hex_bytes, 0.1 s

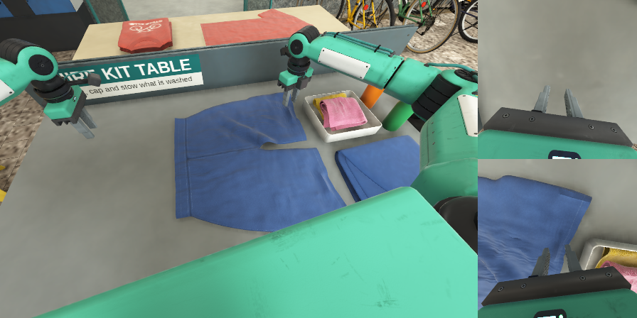R 192 485 613, 1 100 0, 84 0 54, 31. L -440 430 410, 0 100 0, 20 0 -98, 31. Base. Camera 544, 0 82 58, 100 0 0

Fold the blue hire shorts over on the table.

8278267F78027FD744B6F8BD7AF822800800800B86800800800
